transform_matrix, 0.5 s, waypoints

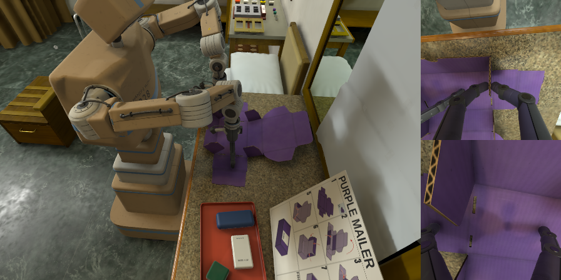R 442 -88 3, 4 1 -100, -9 100 1, 126, tips 0 -94 132, 0 92 137. L 385 92 70, 7 0 -100, 4 100 0, 1, tips 0 8 144, 0 -10 146. Base. Camera 411 -737 785, -6 66 -75, 100 9 0
right matrix: -0.995 -0.093 0.038 0.442 -0.093 0.996 0.012 -0.088 -0.039 0.008 -0.999 0.003; gripper: 0.126; thumb: 0.000 -0.094 0.132; index: 0.000 0.092 0.137
left matrix: -0.997 0.040 0.070 0.385 0.040 0.999 -0.001 0.092 -0.070 0.001 -0.998 0.070; gripper: 0.001; thumb: 0.000 0.008 0.144; index: 0.000 -0.010 0.146
base: 0.000 0.000 0.000

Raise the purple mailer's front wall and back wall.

right matrix: -0.995 -0.093 0.040 0.440 -0.094 0.995 -0.042 -0.089 -0.036 -0.045 -0.998 -0.007; thumb: 0.000 -0.102 0.126
left matrix: -0.997 0.040 0.069 0.385 0.040 0.999 -0.002 0.093 -0.069 0.001 -0.998 0.070; gripper: 0.058; thumb: 0.000 0.037 0.146; index: 0.000 -0.037 0.146
base: 0.001 0.000 0.000
